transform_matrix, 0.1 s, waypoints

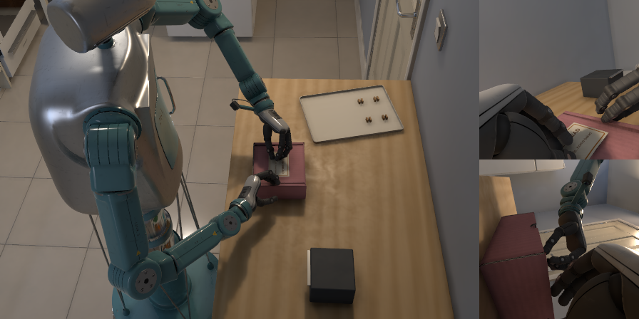R 393 -77 66, 76 27 -59, 12 84 54, 29, tips 15 25 124, 21 70 125, 4 69 125. L 416 38 83, -14 -61 -78, -73 59 -33, 6, tips 14 -36 125, 21 -58 126, 4 -57 125. Base. Camera 260 -1015 1309, 3 65 -76, 99 -11 -5
right matrix: -0.643 0.121 0.757 0.393 0.478 0.835 0.272 -0.077 -0.599 0.536 -0.595 0.066; gripper: 0.029; thumb: 0.015 0.025 0.124; index: 0.021 0.070 0.125; middle: 0.004 0.069 0.125
left matrix: -0.666 -0.734 -0.138 0.416 -0.529 0.593 -0.607 0.038 0.527 -0.331 -0.783 0.083; gripper: 0.006; thumb: 0.014 -0.036 0.125; index: 0.021 -0.058 0.126; middle: 0.004 -0.057 0.125
base: 0.000 0.000 0.000

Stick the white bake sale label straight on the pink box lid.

right matrix: -0.646 0.111 0.755 0.393 0.462 0.845 0.271 -0.077 -0.607 0.524 -0.597 0.063; gripper: 0.027; thumb: 0.015 0.026 0.124; index: 0.022 0.067 0.125; middle: 0.004 0.068 0.125
left matrix: -0.666 -0.733 -0.140 0.413 -0.528 0.595 -0.606 0.025 0.527 -0.330 -0.783 0.080; gripper: 0.010; thumb: 0.012 -0.031 0.125
base: 0.000 0.001 0.000
